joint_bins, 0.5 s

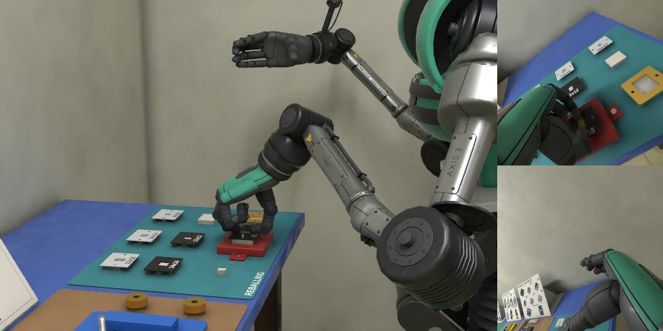R joints -2 21 45 129 -78 72 -147, 399 -293 283, 22 97 -14, 97 -19 17, 96, tips 15 -12 123, 21 106 124, 4 106 125, -13 107 122, -28 104 102. L joints 25 37 -46 134 13 -85 54, 397 60 19, 0 -10 -100, -99 14 -1, 6, tips 18 -32 106, 18 -60 108, 6 -44 64, -10 -42 58, -22 -41 52. Torso joints 227. Camera 236 1215 420, 13 -96 -24, -99 -13 -1

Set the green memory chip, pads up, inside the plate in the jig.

128 128 128 128 128 128 128 255 128 128 128 128 128 128 128 128 128 128 128 128 128 128 128 128 129 128 128 129 129 127 22 128 131 129 127 122 130 128 128 128 128 128 128 128 128 128 128
